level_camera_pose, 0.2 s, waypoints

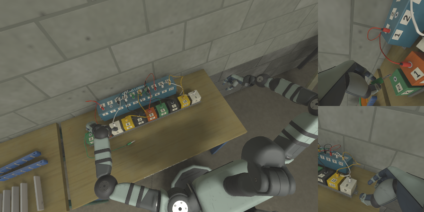R 343 849 561, -56 82 -15, -25 1 97, 16, tips 13 20 104, 12 59 105, 6 37 63, -8 34 55. L -462 933 328, -48 86 -17, 61 19 -77, 3, tips 14 -28 104, 14 -49 105, 6 -38 54, -8 -36 48. Base. Camera 1915, -6 89 46, 100 6 0
R586712390444582485475501597016t500500500i500500500m500500500r500500500 L384733332452586483561519423003t500500500i500500500m500500500r500500500 B500500500

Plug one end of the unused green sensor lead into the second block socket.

L379734334443579478552514416000t500491497i501510496
